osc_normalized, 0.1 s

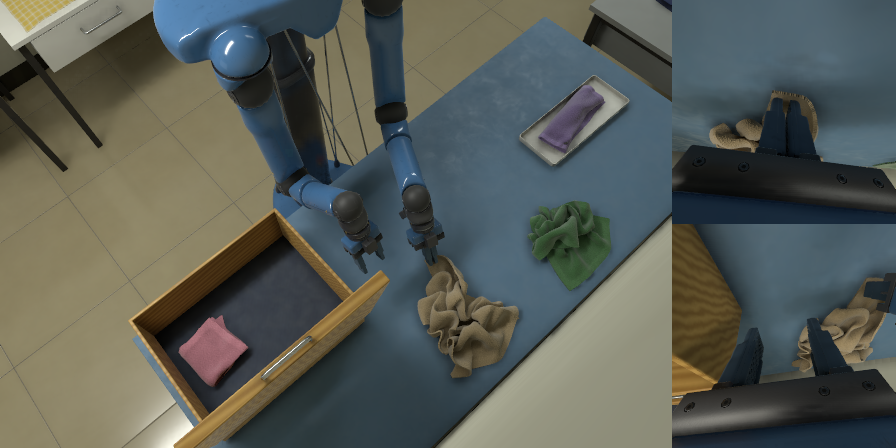R 506 -210 975, 37 0 -93, 1 100 0, 51. L 579 -39 841, 49 -13 -86, 25 97 0, 6. Base. Camera 952 -582 2425, -37 23 -90, 64 76 -7

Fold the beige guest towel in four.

[0.000, 0.000, 0.000, 0.000, 0.000, 0.000, -0.08, 0.000, 0.000, 0.000, 0.000, 0.000, 0.000, 0.82, 0.000, 0.000, 0.000]
